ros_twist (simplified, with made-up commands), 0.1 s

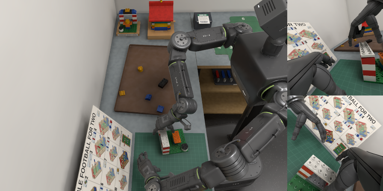R 503 115 111, 0 2 -100, 100 -3 0, 56, tips 13 -8 104, 13 83 105, 5 37 62, -8 33 55, -18 33 50. L 577 229 66, -28 -51 -81, -56 78 -30, 81, tips 13 10 103, 18 -89 104, 3 -90 105, -11 -90 102, -24 -88 86. Base. Camera 626 634 1093, -5 -61 -79, -99 14 -5

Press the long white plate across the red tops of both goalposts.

right_twist: {linear: {x: 0.116, y: -0.002, z: -0.016}, angular: {x: 0.00, y: 0.00, z: 0.00}}
right_gripper: {position: 0.037}
right_thumb: {thumb_x: 0.001, thumb_y: 0.058, thumb_z: 0.004}
right_index: {index_x: 0.000, index_y: 0.000, index_z: 0.000}
right_middle: {middle_x: 0.000, middle_y: 0.000, middle_z: 0.000}
right_ring: {ring_x: 0.000, ring_y: 0.000, ring_z: 0.000}
right_little: {little_x: 0.000, little_y: 0.000, little_z: 0.000}
left_twist: {linear: {x: 0.000, y: 0.000, z: 0.000}, angular: {x: 0.00, y: 0.00, z: 0.00}}
left_gripper: {position: 0.081}
left_thumb: {thumb_x: 0.000, thumb_y: 0.000, thumb_z: 0.000}
left_index: {index_x: 0.000, index_y: 0.000, index_z: 0.000}
left_middle: {middle_x: 0.000, middle_y: 0.000, middle_z: 0.000}
left_ring: {ring_x: 0.000, ring_y: 0.000, ring_z: 0.000}
left_little: {little_x: 0.000, little_y: 0.000, little_z: 0.000}
cmd_vel: {linear: {x: 0.000, y: 0.000}, angular: {z: 0.00}}
